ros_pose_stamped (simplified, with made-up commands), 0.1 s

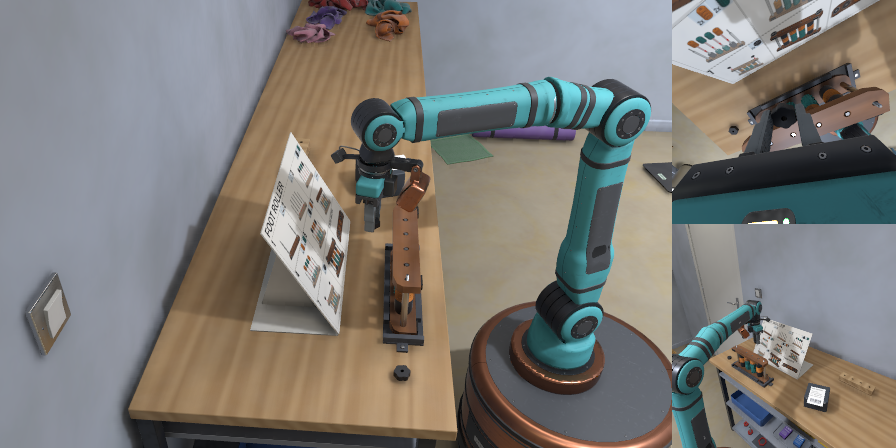R 516 373 1058, 0 1 -100, 7 -100 -1, 32. Base. Camera 178 1403 1824, 31 -75 -58, -93 -38 0
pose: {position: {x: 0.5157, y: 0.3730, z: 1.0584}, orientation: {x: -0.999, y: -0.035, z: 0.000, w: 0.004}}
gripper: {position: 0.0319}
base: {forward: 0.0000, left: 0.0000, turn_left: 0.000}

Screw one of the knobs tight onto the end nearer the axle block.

pose: {position: {x: 0.5025, y: 0.3038, z: 1.0512}, orientation: {x: -0.998, y: -0.057, z: 0.000, w: 0.000}}
gripper: {position: 0.0004}
base: {forward: 0.0001, left: -0.0001, turn_left: 0.000}
